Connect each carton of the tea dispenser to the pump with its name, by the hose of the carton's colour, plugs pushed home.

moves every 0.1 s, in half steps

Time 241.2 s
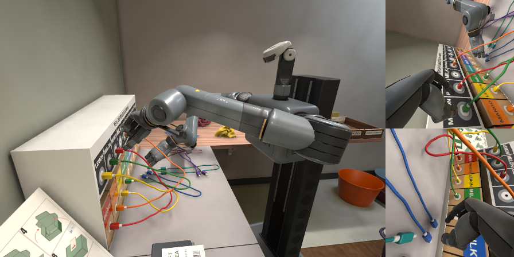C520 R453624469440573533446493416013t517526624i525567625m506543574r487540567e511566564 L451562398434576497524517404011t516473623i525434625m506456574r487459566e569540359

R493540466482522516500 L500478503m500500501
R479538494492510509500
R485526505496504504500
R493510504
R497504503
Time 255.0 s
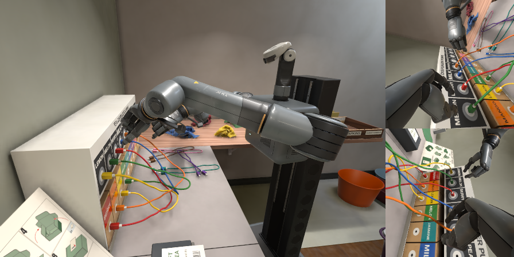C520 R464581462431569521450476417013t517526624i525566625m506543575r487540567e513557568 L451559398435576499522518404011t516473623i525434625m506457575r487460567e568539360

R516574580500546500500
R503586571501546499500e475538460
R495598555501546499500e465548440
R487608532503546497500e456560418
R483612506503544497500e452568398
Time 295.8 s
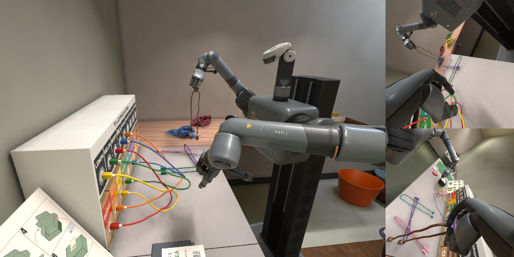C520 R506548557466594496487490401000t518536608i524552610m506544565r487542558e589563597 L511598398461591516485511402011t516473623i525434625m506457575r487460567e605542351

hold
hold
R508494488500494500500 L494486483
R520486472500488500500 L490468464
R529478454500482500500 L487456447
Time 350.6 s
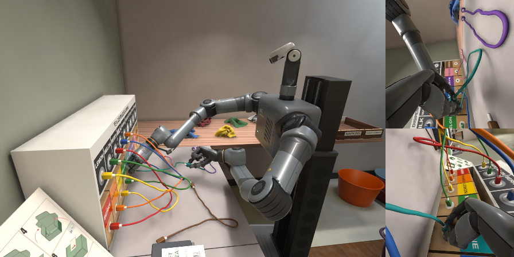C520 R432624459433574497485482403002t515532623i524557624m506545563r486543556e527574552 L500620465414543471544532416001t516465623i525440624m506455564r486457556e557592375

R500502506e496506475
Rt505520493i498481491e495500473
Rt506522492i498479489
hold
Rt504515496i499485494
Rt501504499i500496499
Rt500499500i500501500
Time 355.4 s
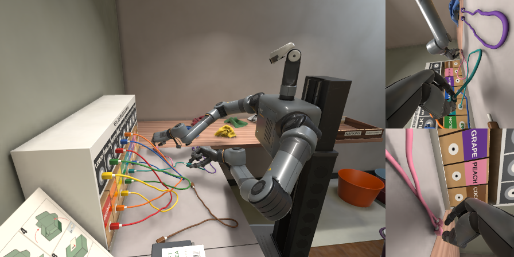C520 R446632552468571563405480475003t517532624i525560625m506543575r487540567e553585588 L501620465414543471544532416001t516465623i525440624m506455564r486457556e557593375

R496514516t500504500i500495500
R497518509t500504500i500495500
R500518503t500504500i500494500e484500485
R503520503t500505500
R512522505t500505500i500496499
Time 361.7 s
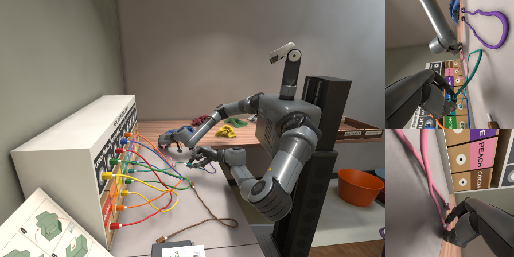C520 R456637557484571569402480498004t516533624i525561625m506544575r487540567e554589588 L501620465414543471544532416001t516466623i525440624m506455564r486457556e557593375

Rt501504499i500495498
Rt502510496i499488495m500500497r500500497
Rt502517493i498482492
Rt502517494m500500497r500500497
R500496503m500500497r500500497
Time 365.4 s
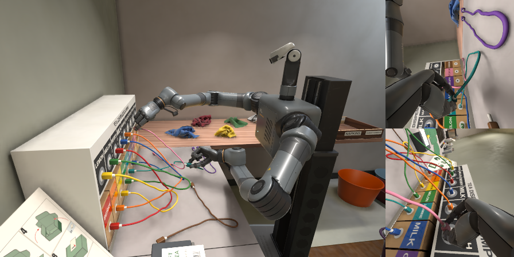C520 R438578481430571500481481404003t517533623i525560625m506545563r486543556e535563574 L501620465414543471544532416001t516466623i525440624m506455564r486457556e556592375

hold
hold
hold
R493502504501492493500
R486500506501484484500
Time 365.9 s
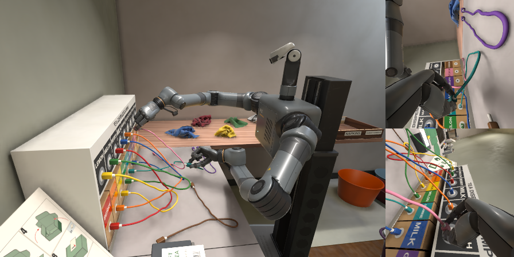C520 R437578481431573499482482403003t517533623i525560625m506545563r486543556e535562573 L501620465414543471544532416001t516466623i525440624m506455564r486457556e556592375

R485496505499480483500t501508498i499491497
R486498503498480485500t501510497i499489496
R486500503500488489500t501508498i499491497
R486500501t502507498i500492497
R486502501
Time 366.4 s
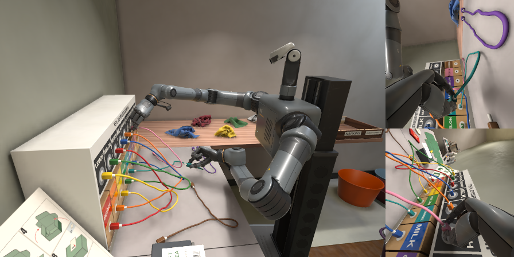C520 R433577481441580491493483402003t516533623i525559625m506545563r486543556e531559567 L501620465414543471544532416001t516466623i525440624m506455564r486457556e556592375

R487502502
R489502503
R489502503t501509498
R489504503t501511497i499491497
Rt501513496i499489496
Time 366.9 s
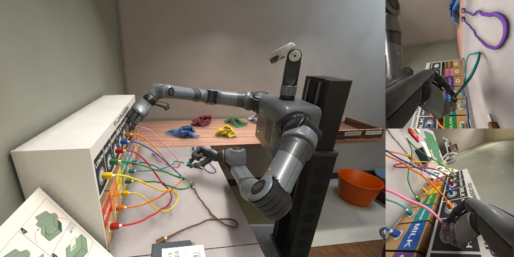C520 R431577480441580491493483402003t516533623i525559624m506545563r486543556e530559565 L501620466414543471544532416001t516466623i525440624m506455564r486457556e556592375

Rt502514496i499487495
Rt502516495i499486494
Rt503518494i499484493
R496504504
R496504504500500503500t503520493i498482492
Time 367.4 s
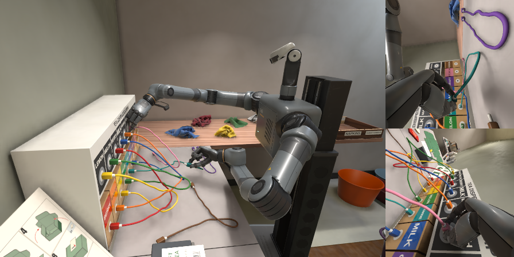C520 R431577480441580491493483402002t516533623i525558624m506545563r486543556e530559565 L501620465414543471544532416001t516466623i525440624m506455564r486457556e556592375

R495504506499500507500t503523492i498479491
R493504504498498514500t504523491
R485504505498492514500i498479490
R475504507498486511500
R468506508497482509500 L496504502
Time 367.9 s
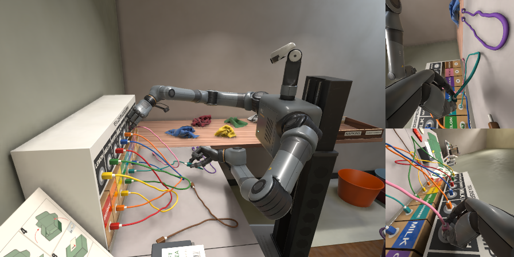C520 R431577481435575486500482402002t517533623i525558624m506545563r486543556e531562566 L501620466414543471544532416001t516466623i525440624m506455564r486457556e556592375

R462506511497480506500
R459508511500484503500
R458508510500490503500
hold
R471508508497504503500
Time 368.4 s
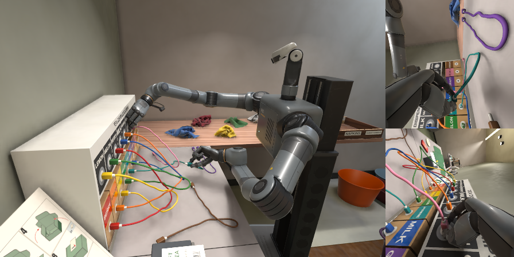C520 R429577481437574477513482403001t520535622i525560624m506545563r486543556e529563561 L502620465414543471544532416001t516466623i525440624m506455564r486457556e556592375

R482508505500518503500
R493508502500528503500e503474511
R500506500499528501500
R503504500499520501500
R502504504499510501500 Lt503484495
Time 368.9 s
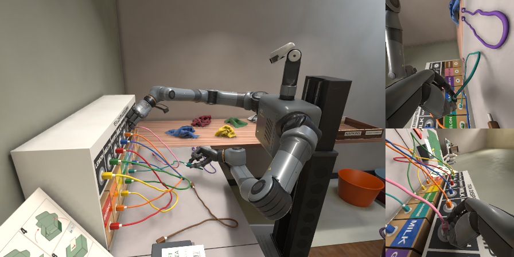C520 R430577480433574488497482402001t516535622i525559624m506545563r486543556e531560567 L501620465414543471544532416001t516466623i525440624m506455564r486457556e556592375

R499502504499504501500 L499502504
R499502504t505522492
hold
hold
Rt503511497i499488496 L499502504
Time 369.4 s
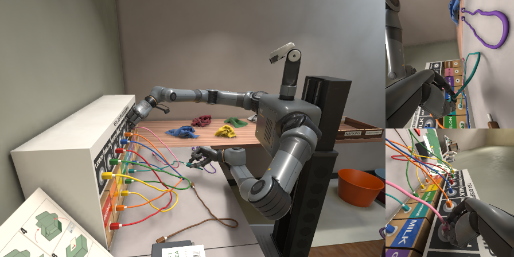C520 R430577480433573490494481402001t515535623i525559624m506545563r486543556e532560568 L501620465414543471544532416001t515466623i525441624m506455564r486457556e556592375

Rt500500499i500499500
Rt500499500i500501500
Rt500498500i500501500
Rt500498500i500501500
Rt500498500i500502500
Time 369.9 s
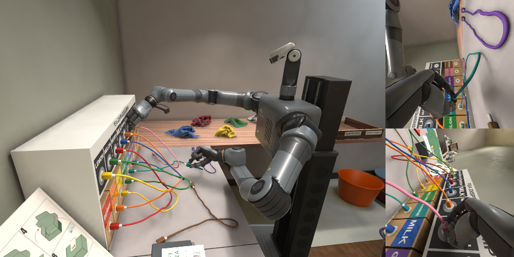C520 R430577481432573490494481402005t515532623i525562625m506545563r486543556e532560568 L501620465414543471544532416001t515466623i525441624m506455564r486457556e556592375

Rt500498500i500502499
Ri500502499
L499502501
hold
Rt501498500m500499504r500499504 L500502503t505484495
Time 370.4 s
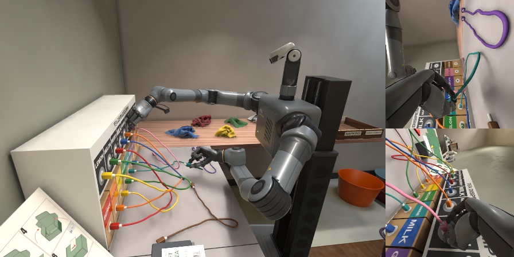C520 R430577481432573490494481402008t515530623i525564624m506545563r486543556e532559568 L500620465414543471544532416001t515466623i525441624m506455564r486457556e556592375

Rt501497501i500500501m500500506r500498506
R501506501499500507500t501497501i500501501m500500506r500497507
R507510501498502517500t501498501m500500506r500499505
R511512502497504524500m500500505r500500504
R514512502495506528500m500499504
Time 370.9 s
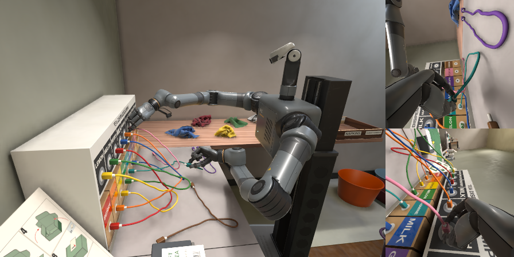C520 R431578480423563491495479402011t516527624i525565625m506544573r487540565e534562572 L501620465414543471544532416001t516466623i525440624m506455564r486457556e556592375

R513510501497504521500r500500502
R506508503498500511500m500500502
Rm500500501
R499502501500500500500
hold
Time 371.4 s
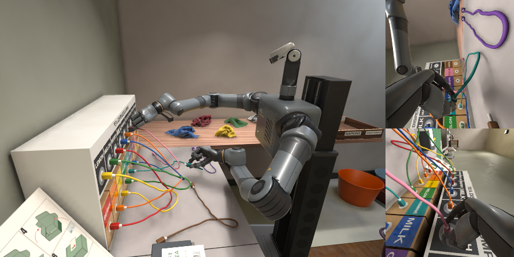C520 R432579480418557491495478403011t516527624i525565625m506544575r487540566e536567575 L501620465414543471544532416001t516466623i525440624m506455564r486457556e556592375

hold
hold
Rt500506500i499495500
hold
Rt500503500i499495500
Rt500500499i499495500
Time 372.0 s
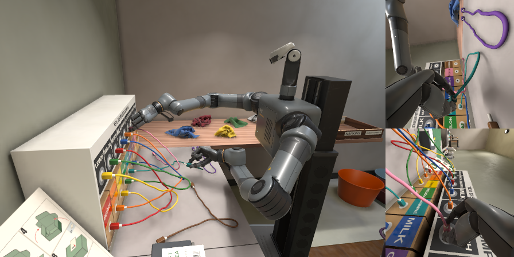C520 R433579480419557491495478403006t516530624i525560625m506544575r487540566e536567574 L501620465414543471544532416001t516466623i525440624m506455564r486457556e556592375

Ri499495500
hold
Rt501509498i499494497m500500499r500500499
Rt502517496i499489495m500500497r500500497
Rt503522494i499484493
R500502503t503520494i499484493m500500497r500500497
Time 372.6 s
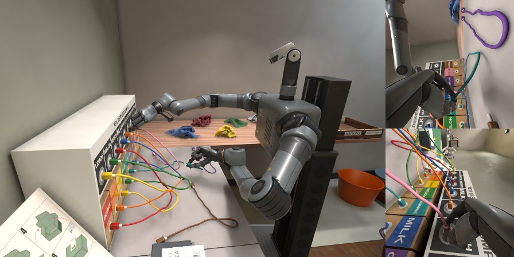C520 R432579480419557491495478403002t516532623i524557625m506544572r487540564e536567574 L501620465414543471544532416001t516466623i525440624m506455564r486457556e556592375

Rm500500497r500500497
Rt503518494m500500497r500500497
Rm500500497r500500497
R500500500
Rm500500497r500501497
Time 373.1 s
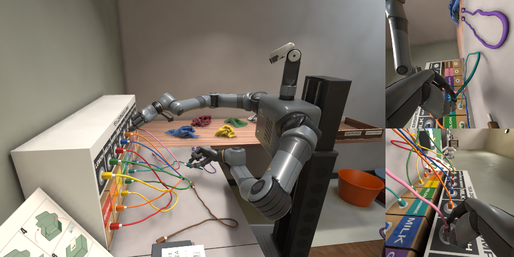C520 R432579480419557491495478403002t516532623i524557625m506544568r487540560e535567574 L501620465414543471544532416001t516466623i525440624m506455564r486457556e556592375

hold
R499502501m500500497
Rm500500497r500501499
R497500500500500497500t504523492i498479490m500501498
R496496499501502493500t504524491i498478489r500501499
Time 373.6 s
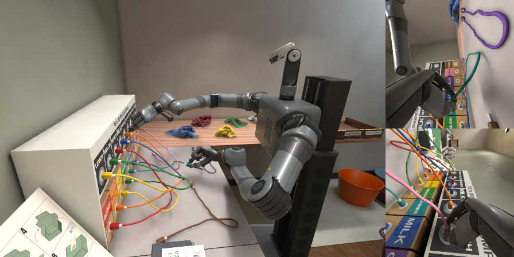C520 R432579480419559492494478403002t516532623i524557624m506545564r487542557e535566574 L501620465414543471544532416001t516466623i525440624m506455564r486457556e556592375

R493496499501504493500r500501499
R493498499498502496500
R487500502499496499500
R477502504500486500500
R472502507500482500500
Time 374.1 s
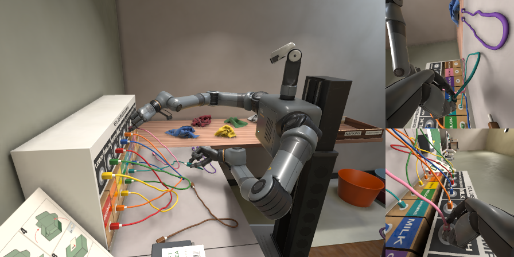C520 R431578480422561488498479402003t517531623i524556624m506545564r486543556e534563573 L501620466414543471544532416001t516466623i525440624m506455564r486457556e556592375

R465502508499480501500
R466504507499482501500
R466504507499486501500e476492456
R466506507499490501500
hold
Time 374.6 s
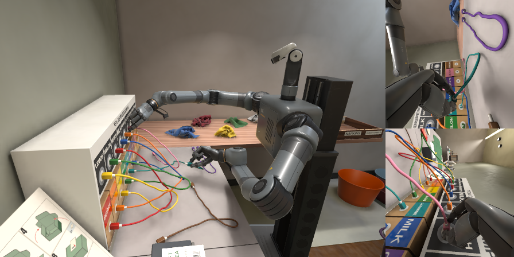C520 R430578480424562478511478403002t519533623i524558624m506545564r486543556e533561570 L502620466414543471544532416001t516466623i525440624m506455564r486457556e556592375

R472504504500508503500
R485504502500520503500
R496504499500526503500e494482489
R501504496499522501500
R504502496497516503500
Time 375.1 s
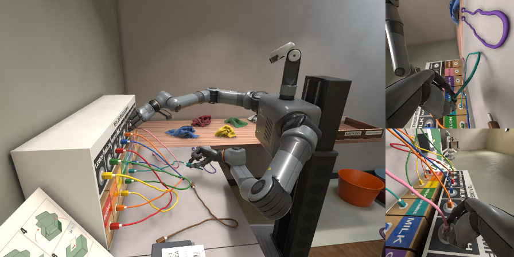C520 R431578479422561491494479402003t516531623i524556624m506545564r486543556e534559573 L500620465414543471544532416001t516466623i525440624m506455564r486457556e556592375

R503500500 L499502504
R501500501
Rt505525490
R501500501500500500500
hold
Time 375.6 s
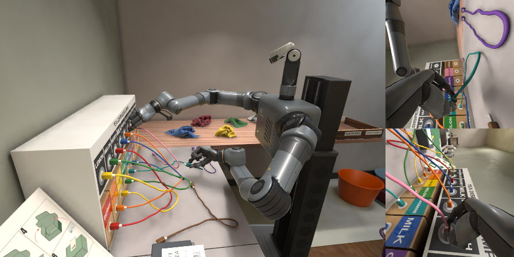C520 R431578479421561493492478403002t516532623i524556624m506545564r486543556e534561573 L500620465414543471544532416001t516466623i525440624m506455564r486457556e556592375

hold
Rt504517495i499486494
Rt501504499i500497499
Rt500499500i500501500
Rt500499500i500501500
Rt500499500i500502500
Rt500499500i500502500
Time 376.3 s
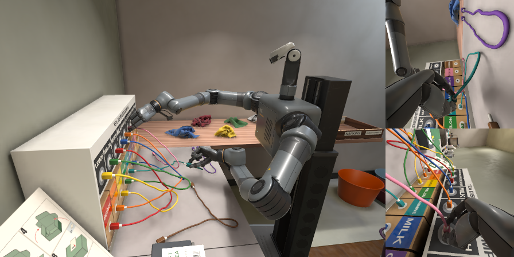C520 R431578479421561493492478403007t515528624i525559624m506545564r486543556e534561573 L500620465414543471544532416001t516466623i525440624m506455564r486457556e556592375

Rt501496499i501506500m500499503r500499502 Lt506484494
Ri501506500m500500506r500498506
Rt501498500i500506501m500500506r500497507
Rm500500506r500498506
Rt501501501m500499505r500500505
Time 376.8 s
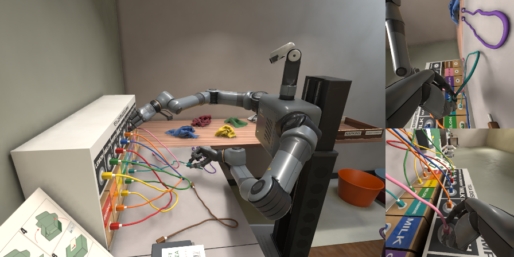C520 R431578479421561493492478403014t516525623i525566625m506544571r487540563e534561573 L501620465414543471544532416001t517466623i525440624m506455564r486457556e556592375

Rm500499504
R502500504
R513496507
R526490510 Lt503484495
R537486518499506499500
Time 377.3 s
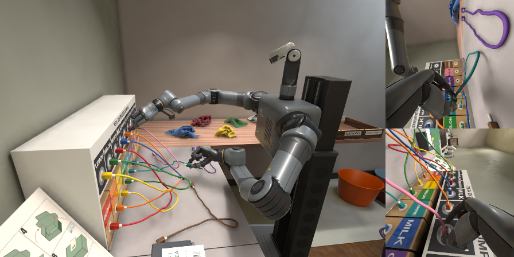C520 R435576480421561493492478403012t517526624i525566625m506543574r487541566e536561575 L500620465414543471544532416001t517466623i525440624m506455564r486457556e556592375

R539490531497514497500 L500502503
R530502556497528494500
R517520576497542492500
R507544583497550492500
R503568579496554493500
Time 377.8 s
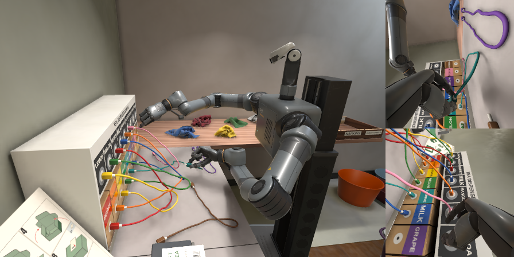C520 R441581498426565517459477412012t517526624i525566625m506543574r487541566e542568583 L501620465414543471544532416001t517466623i525441624m506455564r486457556e556592375

R508586565496554493500
R513596550497554494500
R514600543498552493500
R516602542500552494500e478552450
R517602540500554494500e477546446
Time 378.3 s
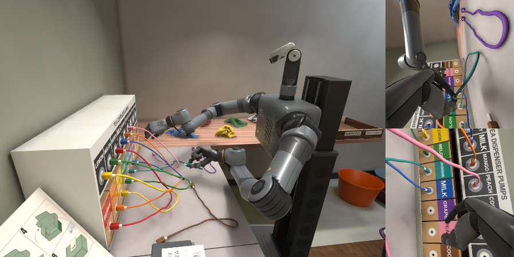C520 R445606511446570547421478442012t517526624i525566625m506543574r487541566e544584581 L501620465414543471544532416001t517466623i525441624m506455564r486457556e556592375

R516602542500554494500e477546440
R510596545501552496500e476546434
R504590545503546497500e478538439
R499572540503528497500
R494550533
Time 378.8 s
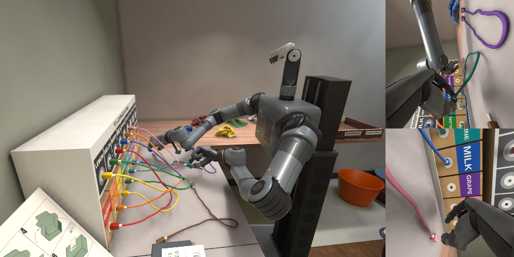C520 R447626522468571563405480474012t517526624i525566625m506543574r487541566e543594572 L500620465414543471544532416001t517466623i525441624m506455564r486457556e556592375

R497530521
R499514513
hold
R499502501
hold
hold
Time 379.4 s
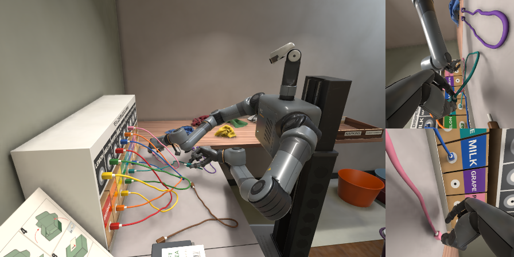C520 R447630525469571564405481475012t517526624i525566625m506543574r487541566e544595573 L501620465414543471544532416001t517466623i525441624m506455564r486457556e556592375

R495514517
R488524533499498501500
R487530537
R490528531499498501500
R494526519
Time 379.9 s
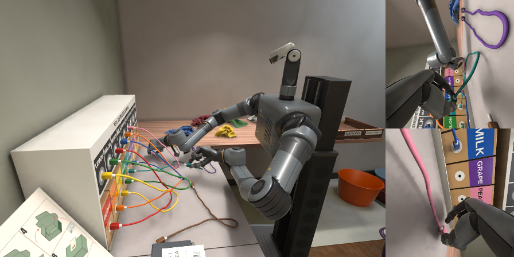C520 R444635531468571563406480474012t517526624i525566625m506543574r487541566e546596575 L501620465414543471544532416001t517466623i525441624m506455564r486457556e556592375

R496522510
R497516506
hold
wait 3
Rt501506500i499494500
hold
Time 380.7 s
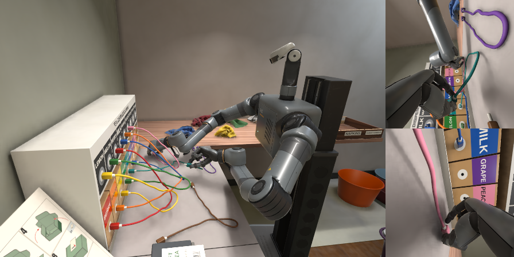C520 R444637532467571563406480473011t516527624i525565625m506543574r487541566e546596575 L501620465414543471544532416001t517466623i525441624m506455564r486457556e556592375

R500508503t501506500i499493500
Rt501506500i499493500
Rt501503500i500493500
Rt501504498i500493497
Rt502512496i499488494m500500498r500500498
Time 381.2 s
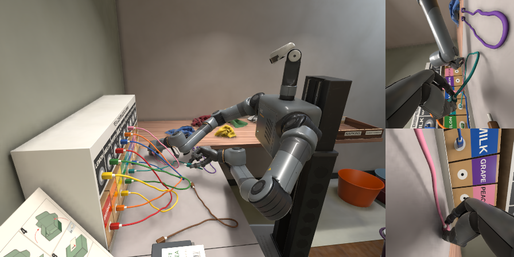C520 R444637532467570563406480473003t516532624i525559626m506543574r487541566e547596575 L501620465414543471544532416001t517466623i525441624m506455564r486457556e556592375

Rt502519493i498482491m500500497r500500497
Ri499482492m500500497
Rt504518494m500500497r500500497
Rm500500497r500500497
Rm500500497
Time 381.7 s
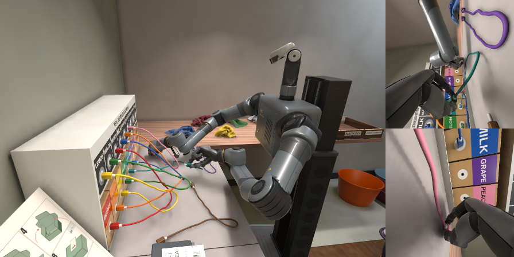C520 R444637532467570563406480473000t514534623i525558625m506543570r487541563e547596575 L501620465414543471544532416001t517466623i525441624m506455564r486457556e556592375

Rm500500497r500500497
hold
Ri499482492m500500497r500501497
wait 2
R501486501t506517494m500501498r500501499
R503464497498498496500
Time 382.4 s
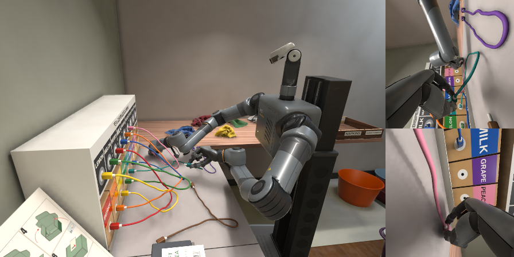C520 R444637532467571563406480473000t514534623i525558625m506544565r487542558e547596575 L501620465414543471544532416001t517466623i525441624m506455564r486457556e556592375

R504438487494494486500t506514496i499485494r500501499e476470491
R508428474488490475500t505509498i499490497m500501499e467458488 Lt503484495
R513420457483486465500t505508498i499491497
R519422444480480457500t505510497i499489496
R521428443480476454500t504513496i499486495
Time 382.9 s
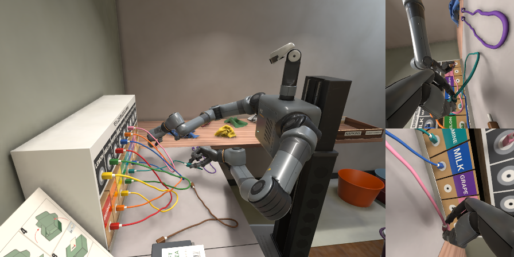C520 R447618522480584551407500464003t517533623i525559625m506545563r486543557e542586576 L501620465414543471544532416001t516466623i525441624m506455564r486457556e556592375

R519442450479472455500t503515496i499485494
R512464473479468458500t503516495i499483493
R504486496479462464500t503518494i498481492
R494512521479456478500
R487530540481452494500
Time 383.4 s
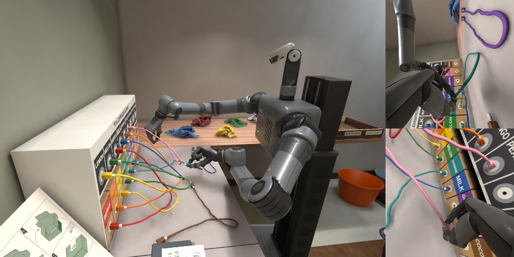C520 R450610516496595532427519434002t516533623i525558625m506545563r486543557e538580574 L501620465414543471544532416001t516466623i525441624m506455564r486457556e556592375

R486536542485452510500
R486532533487456526500
R487530520490460537500
R486526515492464541500
R486524512493468546500t505515495i499484493
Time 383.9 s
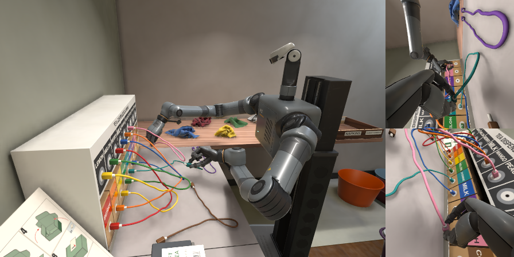C520 R445617522468593517454500411002t515533623i524558625m506545563r486543557e548587583 L501620465414543471544532416001t516466623i525441624m506455564r486457556e556592375

R483524509493472548500t505517495i499483493
R476524508493476548500t505515495i499484493
R470524505493478543500t505517495i499483493
R462524500497486527500t505518494i499482492
R457520499t504515495i499485494
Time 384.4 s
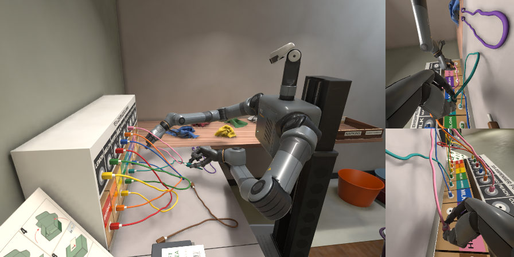C520 R437622523431572500480481404002t516533623i524558625m506545563r486543557e555594586 L501620465414543471544532416001t516466623i525441624m506455564r486457556e556592375

R469512498t504514496i499486495
R486508503t503508498i499492497
R496504504
hold
hold
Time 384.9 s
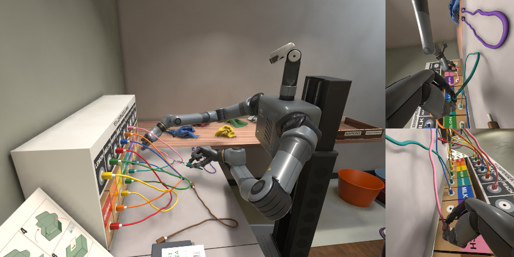C520 R433623522430571500480481404003t517533623i525559625m506545563r486543557e551594583 L501620465414543471544532416001t516466623i525441624m506455564r486457556e556592375

hold
hold
R500504506
R499506507
hold
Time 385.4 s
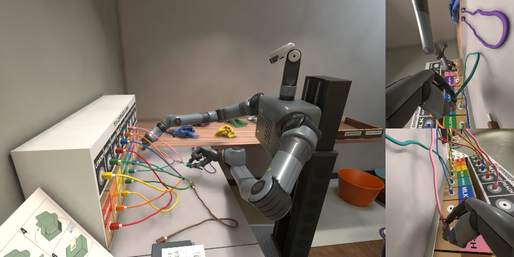C520 R433623522430571500480481404003t517533623i525559625m506545563r486543557e552594583 L501620465414543471544532416001t516466623i525441624m506455564r486457556e556592375

hold
hold
R495504506499492501500
R489504506499484504500
R486504506499480504500
R487506505500480503500
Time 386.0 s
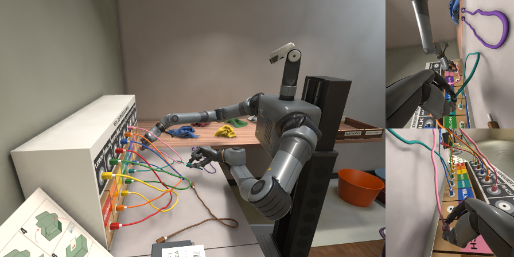C520 R431623522429570495488481403003t517533623i525559625m506545563r486543557e550593581 L501620465414543471544532416001t516466623i525441624m506455564r486457556e556592375

R486504503
R486504501500496500500
R485502502
R485502502
R486504503
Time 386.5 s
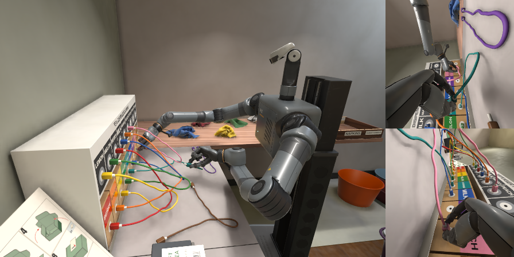C520 R428624522429569490495480402003t517533623i525559625m506545563r486543557e546593578 L501620465414543471544532416001t516466623i525441624m506455564r486457556e556592375

R486504503t501510497i499489496e483486486
Rt501512496i499487495
Rt501514496i499486495
Rt502515495i499484494
Rt502517494i498483493
